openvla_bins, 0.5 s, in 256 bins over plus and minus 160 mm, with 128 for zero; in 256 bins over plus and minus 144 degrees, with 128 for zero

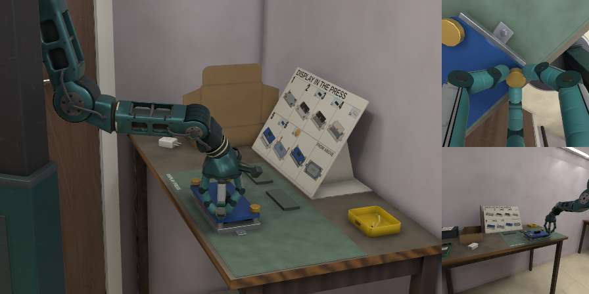R 1 151 1571, -2 94 35, -87 15 -47, 20, tips 0 -18 152, 16 9 152, -16 9 152. Base. Camera 731, 2 -94 -34

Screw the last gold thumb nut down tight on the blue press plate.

125 103 119 128 126 128 63 128 116 129 140 135 130 116 135 130 128 128 128
